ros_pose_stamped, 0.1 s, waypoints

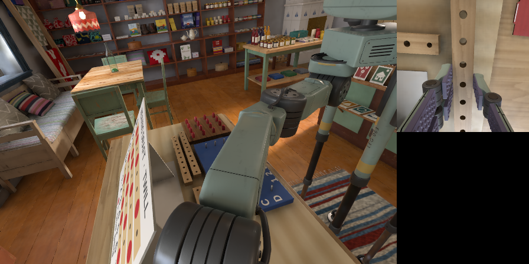R 616 590 64, 0 0 -100, -38 93 0, 25. Base. Camera 604 661 472, 11 -83 -54, -99 -6 -11
pose: {position: {x: 0.6160, y: 0.5897, z: 0.0639}, orientation: {x: -0.193, y: 0.981, z: 0.002, w: 0.001}}
gripper: {position: 0.0254}
base: {forward: 0.0000, left: 0.0000, turn_left: 0.000}

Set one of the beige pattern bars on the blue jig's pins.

pose: {position: {x: 0.6164, y: 0.5728, z: 0.0965}, orientation: {x: -0.236, y: 0.972, z: 0.002, w: 0.001}}
gripper: {position: 0.0132}
base: {forward: 0.0002, left: 0.0002, turn_left: 0.000}
